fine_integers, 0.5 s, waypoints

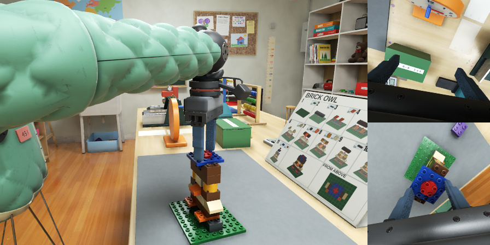R 625 -397 178, -1 0 -100, -65 -76 0, 61. L 824 251 295, 0 0 -100, 0 100 0, 110. Camera 446 -894 358, 25 94 -22, 97 -26 -1
62475,-39655,17812,29448,-10862,-82,6090,82367,25079,29483,2,-31404,-27,11000

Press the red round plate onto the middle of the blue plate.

61662,-41458,21757,29446,-10861,-87,6090,82376,25059,29463,-1,-31402,-1,11000
